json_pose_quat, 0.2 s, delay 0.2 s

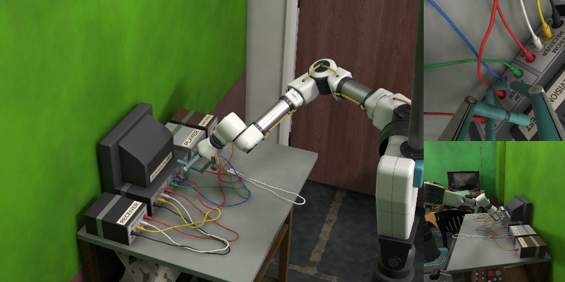R 766 -141 42, 57 9 -82, 81 12 58, 35, tips 0 53 154, 9 -3 198, -3 -9 196. Base. Camera -83 1517 1454, 34 -76 -56, -92 -40 -1
{"arm": {"position": [0.766, -0.141, 0.042], "rotation": [0.198, 0.620, 0.723, 0.231], "gripper": 0.035, "thumb": [0.000, 0.053, 0.154], "index": [0.009, -0.003, 0.198], "middle": [-0.003, -0.009, 0.196]}, "base": [0.000, 0.000, 0.000]}

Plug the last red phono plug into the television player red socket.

{"arm": {"position": [0.773, -0.143, 0.045], "rotation": [0.202, 0.620, 0.721, 0.234], "gripper": 0.042, "index": [-0.013, 0.003, 0.191], "middle": [0.015, 0.001, 0.192]}}
